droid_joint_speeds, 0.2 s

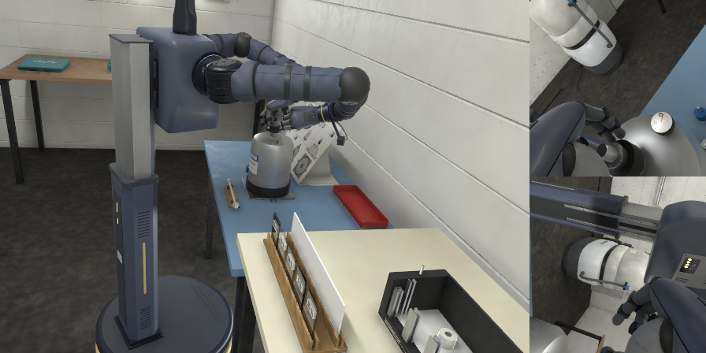R joints 102 50 -124 100 -15 73 -1, 399 -106 1043, 3 87 -50, -100 4 0, 15, tips 15 25 124, 16 68 125, 6 43 75, -10 40 66, -21 39 59. L joints 95 4 -107 76 115 -108 -154, 456 39 996, 0 0 -100, 71 -71 0, 49, tips 15 -14 124, 24 -79 125, 7 -79 125, -10 -40 66, -21 -39 59. Torso joints 748. Base. Camera -510 -1206 1502, 55 72 -42, 82 -56 10

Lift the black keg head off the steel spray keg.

[0.00, 0.01, 0.00, 0.01, 0.00, 0.00, 0.00, 0.84, 0.000, 0.000, 0.000, 0.000, 0.000, 0.000, 0.000, 0.000, 0.000, 0.000, 0.000, 0.000, 0.000, 0.000, 0.000, 0.00, -0.01, 0.00, 0.01, 0.01, 0.00, 0.01, 0.50, 0.004, -0.007, 0.000, 0.000, 0.006, 0.000, 0.000, 0.006, 0.000, 0.000, 0.000, 0.000, 0.000, 0.000, 0.000, 0.000, 0.000, 0.000, 0.00]
